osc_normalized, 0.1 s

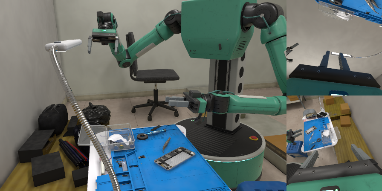R 593 -278 329, 54 50 -68, 73 -68 8, 110. L 571 96 155, 84 -52 14, 53 84 -6, 30. Camera 1198 579 410, -68 -68 -28, -70 71 -3

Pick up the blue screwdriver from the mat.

[0.000, 0.001, 0.000, 0.000, 0.000, 0.001, -1.00, 0.004, -0.053, -0.086, 0.046, 0.098, 0.048, 0.45]
